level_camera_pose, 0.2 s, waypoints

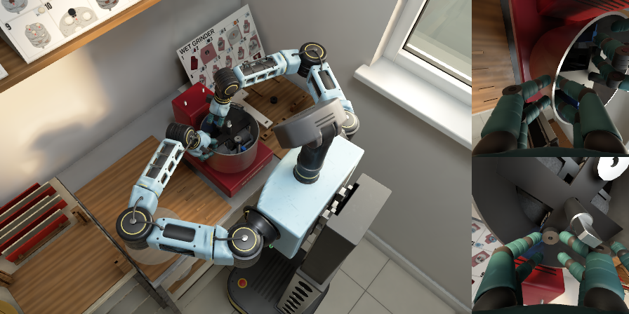R -62 1091 825, -18 98 5, -27 0 -96, 24, tips 18 -20 131, 19 21 131, -19 19 131, -19 -20 131. L -86 1099 704, 32 88 34, 61 -47 64, 0, tips 19 7 131, 19 -6 130, -19 -7 130, -19 7 130. Base. Camera 1311, 1 85 52, 100 -1 0
R485773456482598505473500404024t500500500i500500500m500500500r500500500 L478775426532588534561453564000t500500500i500500500m500500500r500500500 B500500500

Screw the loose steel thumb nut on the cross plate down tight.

R485773456481598504477500403022t501501500i500501500m500496500r500504500 L478774426533588534561453563000t500479488i499526484m499526485r499469478
